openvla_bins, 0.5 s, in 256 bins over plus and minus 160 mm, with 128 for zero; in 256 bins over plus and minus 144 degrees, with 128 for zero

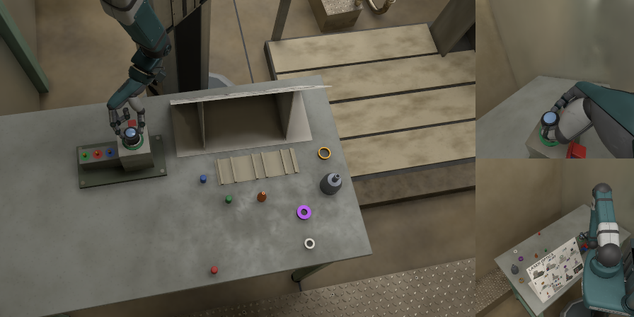R -282 -71 1206, 14 89 43, -96 22 -17, 20, tips 15 22 124, 16 69 126, 6 45 63. Base. Camera 1296, 8 -36 -93

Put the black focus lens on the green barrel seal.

127 131 134 128 128 128 12 128 128 128 128 128 128 128 128 128 128 128 128
